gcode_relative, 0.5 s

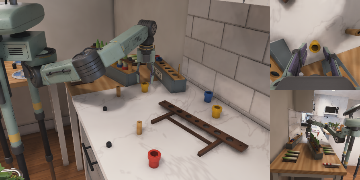R 694 41 69, -1 -1 -100, -100 4 1, 51. Base. Camera 606 -991 512, 3 90 -44, 100 -3 1

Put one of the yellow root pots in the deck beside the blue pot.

G91 G1 X0.0 Y0.1 Z-15.3 A0.0 B0.0 C0.0 S45.1
